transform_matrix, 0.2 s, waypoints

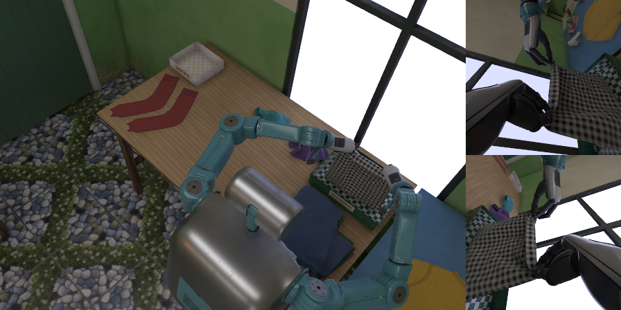R 668 -181 271, 58 2 -81, 43 84 32, 0, tips 15 44 122, 22 55 125, 4 53 124. L 659 9 271, 58 2 -81, -46 84 -31, 0, tips 16 -41 123, 22 -55 125, 4 -56 125. Base. Camera -335 -300 1538, 43 38 -82, 70 -72 3
right matrix: -0.693 0.429 0.580 0.668 0.537 0.843 0.019 -0.181 -0.481 0.324 -0.814 0.271; gripper: 0.000; thumb: 0.015 0.044 0.122; index: 0.022 0.055 0.125; middle: 0.004 0.053 0.124
left matrix: -0.675 -0.456 0.579 0.659 -0.549 0.836 0.019 0.009 -0.493 -0.305 -0.815 0.271; gripper: 0.000; thumb: 0.016 -0.041 0.123; index: 0.022 -0.055 0.125; middle: 0.004 -0.056 0.125
base: 0.000 0.000 0.000

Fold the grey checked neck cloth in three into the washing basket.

right matrix: -0.684 0.423 0.594 0.683 0.537 0.843 0.017 -0.181 -0.494 0.331 -0.804 0.262; thumb: 0.017 0.059 0.116; index: 0.020 0.042 0.120; middle: 0.004 0.050 0.122
left matrix: -0.668 -0.451 0.593 0.670 -0.550 0.835 0.015 0.009 -0.501 -0.316 -0.805 0.262; thumb: 0.017 -0.057 0.116; index: 0.020 -0.042 0.120; middle: 0.004 -0.050 0.122
